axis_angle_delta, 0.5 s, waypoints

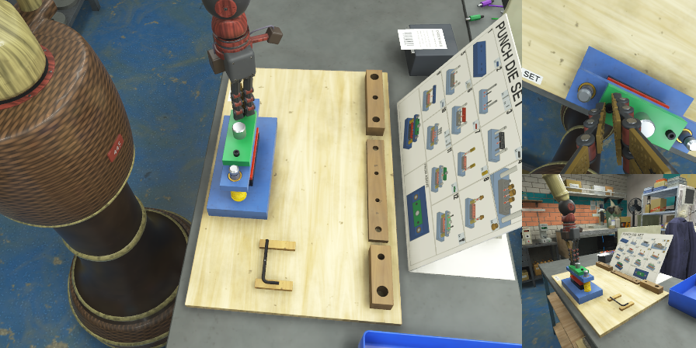R 454 134 1030, 0 0 -100, 62 -78 1, 9. Base. Camera 713 -472 1774, -19 51 -84, 96 28 -5

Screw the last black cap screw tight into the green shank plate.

position: 0.1 0.0 -0.1; rotation: 0.06 -0.02 -1.00 7.0; gripper: 2.0
base: 0.1 0.0 0.0
